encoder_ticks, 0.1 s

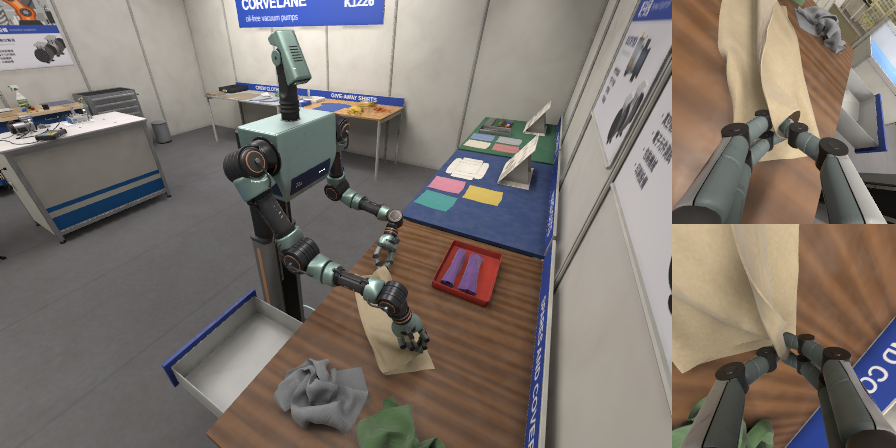R joints 25 -3 67 8 -70 -41, 636 -165 874, 36 19 -91, 68 61 40, 0, tips 0 -6 145, 12 4 146, -12 4 147. L joints -12 12 95 68 -78 35, 370 115 868, 12 -81 -57, -75 -45 48, 0, tips 0 2 145, 12 -4 148, -12 -1 146. Torso joints 836. Base. Camera 748 -782 1716, -46 70 -55, 84 55 -2
2335,2011,2807,2145,1247,1576,0,0,-6,145,12,4,146,-12,4,147,1907,2186,3129,2820,1160,2446,0,0,2,145,12,-4,148,-12,-1,146,836,0,0,2048

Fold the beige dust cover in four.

2346,2006,2781,2137,1262,1577,0,0,20,130,12,-16,135,-12,-17,134,1916,2187,3113,2819,1159,2445,0,0,-24,128,12,20,135,-12,18,135,836,0,0,2048
